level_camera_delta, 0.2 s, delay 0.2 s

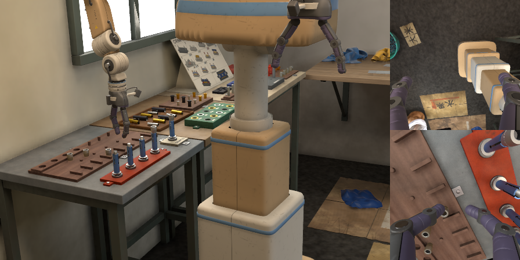R -271 560 1766, 0 100 0, 57 0 -82, 30, tips 0 -23 146, 0 23 147. L 231 226 1148, 0 100 0, -84 0 54, 126, tips 0 75 146, 0 -74 147. Base. Camera 641, -1 30 95, 100 3 0

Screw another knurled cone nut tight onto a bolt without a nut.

R483509498500465499500t500500500i500500500 L500500500500500500500 B500500500
